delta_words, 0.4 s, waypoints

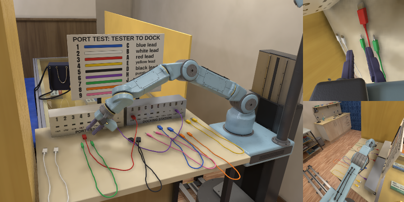R -233 529 973, -69 70 -18, 68 71 19, 22. Base. Camera 599, 2 38 93, 100 -5 0

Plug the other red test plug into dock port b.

R left 29 down 33 near 32 tipaway 0 B500500500
